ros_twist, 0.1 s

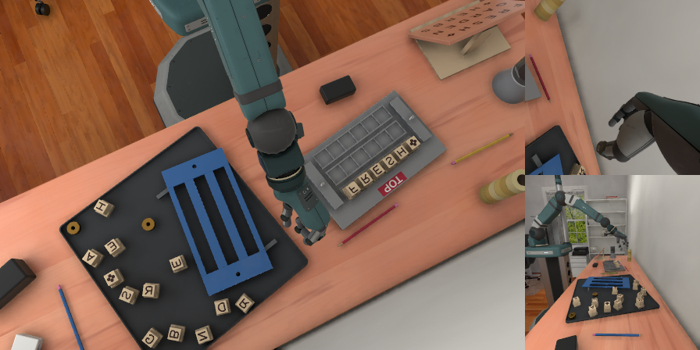R 97 699 996, 33 21 -92, -38 92 7, 19, tips 16 23 124, 15 71 126, 7 43 74. Base. Camera 201 768 1849, -10 -22 -97, -90 44 0

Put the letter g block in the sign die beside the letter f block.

twist: {linear: {x: 0.000, y: 0.000, z: 0.000}, angular: {x: 0.00, y: 0.00, z: 0.00}}
gripper: {position: 0.020}
thumb: {thumb_x: 0.000, thumb_y: 0.000, thumb_z: 0.000}
index: {index_x: 0.000, index_y: 0.000, index_z: 0.000}
middle: {middle_x: 0.000, middle_y: 0.000, middle_z: 0.000}
cmd_vel: {linear: {x: 0.299, y: 0.000}, angular: {z: -0.01}}
